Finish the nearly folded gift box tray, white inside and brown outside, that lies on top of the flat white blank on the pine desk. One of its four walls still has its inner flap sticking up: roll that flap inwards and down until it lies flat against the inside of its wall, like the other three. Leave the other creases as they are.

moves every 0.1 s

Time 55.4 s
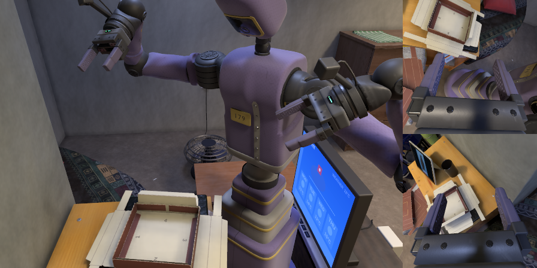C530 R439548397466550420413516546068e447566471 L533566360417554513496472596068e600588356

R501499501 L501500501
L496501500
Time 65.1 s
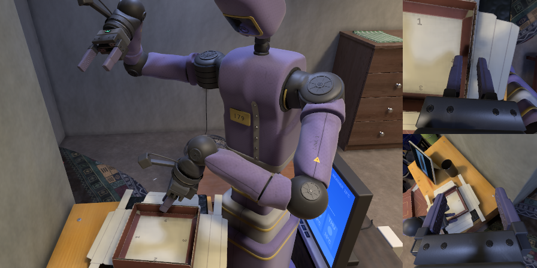C530 R439548398466550420413516546068e447566471 L473625378450586505510500600020e547597352

L504466499500500503500
L506460498501500507540
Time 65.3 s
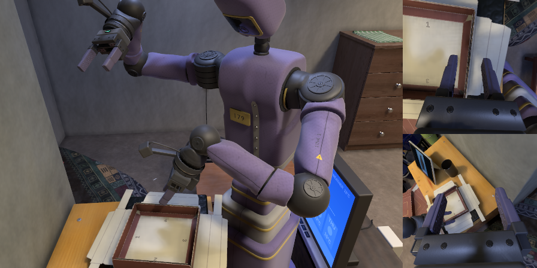C530 R439548398466550420413516546068e447566472 L474617377447585505510500600040e547595351

L507460498502500511529
L510462497501500513521
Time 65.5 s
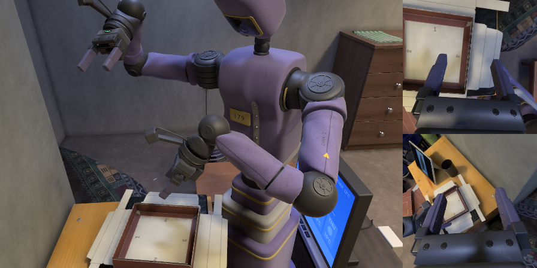C530 R439548398466550420413516546068e447566472 L475611377442581506510500600061e549592349

L513464495501500514500
L513471495502501511500
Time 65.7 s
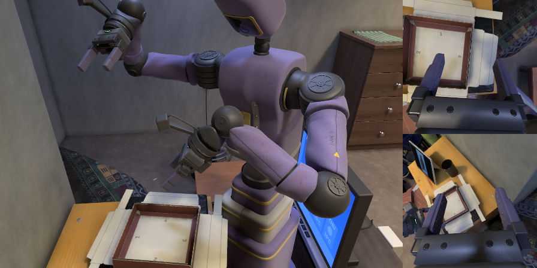C530 R439548398467550420413516546068e447566472 L479601375432573506510501600068e553591347

L511481497501501506500
L507490498
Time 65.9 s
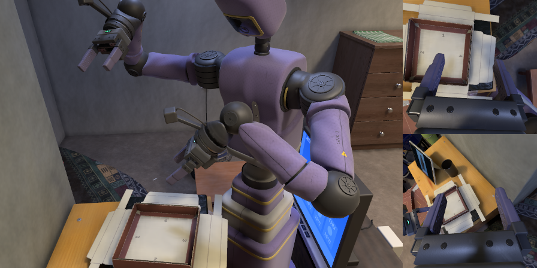C530 R439548398467550420413516546068e447566472 L480598375430571507510501599068e556590346

L504496499
hold
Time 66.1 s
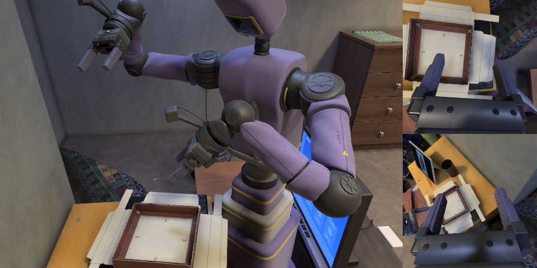C530 R439548398467550420413516546068e447566472 L481597375430571507510500599068e557589346

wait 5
L501499501
hold
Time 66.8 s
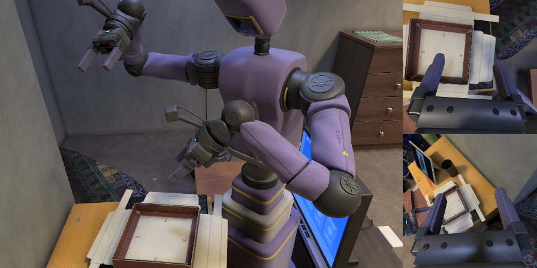C530 R439548398466550420413516546068e447566472 L481597375430571507510500599068e557589346

hold
hold
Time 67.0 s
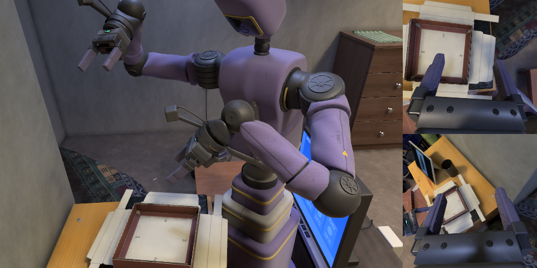C530 R439548398466550420413516546068e447566472 L481597375430571507510500599068e557589346

hold
hold
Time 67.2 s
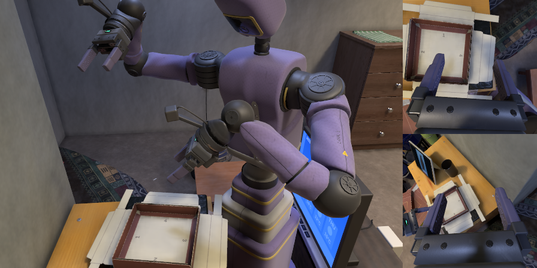C530 R439548398466550420413516546068e447566472 L481597375430571507510500599068e557589346

hold
hold
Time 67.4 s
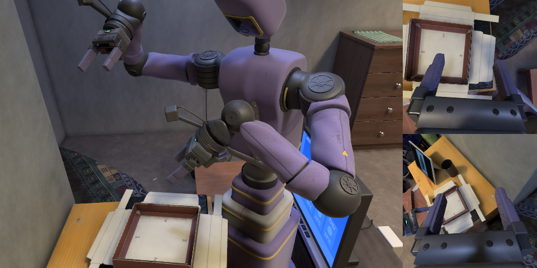C530 R439548398466550420413516546068e447566472 L481597375430571507510500599068e557589346

done
